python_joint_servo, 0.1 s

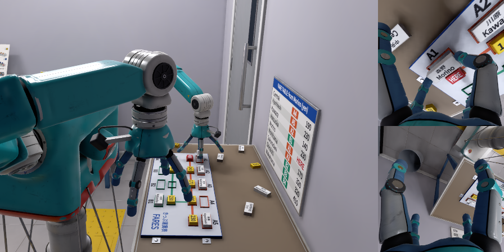R joints 123 92 -94 119 -59 95 153, 368 -331 1118, 0 0 -100, 22 98 0, 126, tips 0 -73 123, 72 0 123, 0 72 123, -72 0 123. L joints 79 85 -90 115 -89 67 -37, 421 380 865, 1 0 -100, 12 -99 0, 55, tips 0 38 123, 90 0 113, 0 -31 124, -89 0 115. Torso joints 407. Base. Camera 480 -838 1435, -8 93 -35, 99 10 3
right.servo_j([2.150, 1.599, -1.633, 2.077, -1.025, 1.658, 2.679])
right.gripper.move(0.126)
right.move_thumb(0.000, -0.073, 0.123)
right.move_index(0.072, 0.000, 0.123)
right.move_middle(0.000, 0.072, 0.123)
right.move_ring(-0.072, 0.000, 0.123)
left.servo_j([1.382, 1.481, -1.577, 2.011, -1.552, 1.177, -0.640])
left.gripper.move(0.055)
left.move_thumb(0.000, 0.038, 0.123)
left.move_index(0.090, 0.000, 0.113)
left.move_middle(0.000, -0.031, 0.124)
left.move_ring(-0.089, 0.000, 0.115)
torso.move(0.407)
base.move(0.000, 0.000, 0.000)

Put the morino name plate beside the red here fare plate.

left.servo_j([1.372, 1.484, -1.580, 2.006, -1.556, 1.168, -0.632])
left.gripper.move(0.040)
left.move_thumb(0.000, 0.035, 0.123)
left.move_middle(0.000, -0.026, 0.122)
left.move_ring(-0.093, 0.000, 0.111)
